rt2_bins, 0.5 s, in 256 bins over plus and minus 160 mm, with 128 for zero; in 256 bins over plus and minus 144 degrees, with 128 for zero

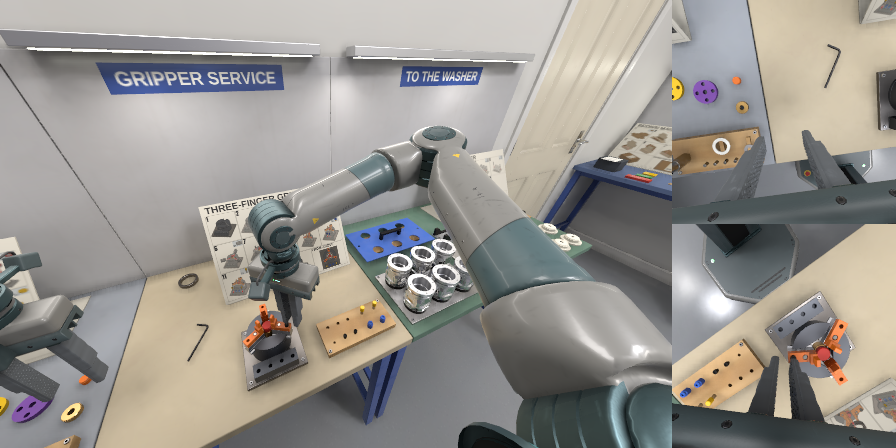R 453 -68 119, 0 0 -100, 68 73 0, 16. L 460 296 161, 0 0 -100, 0 -100 0, 54. Base. Camera 136 -34 588, 75 -34 -57, -41 -91 0

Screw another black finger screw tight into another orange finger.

0 114 81 117 128 128 161 224 128 128 128 128 128 128 147 128 128 128
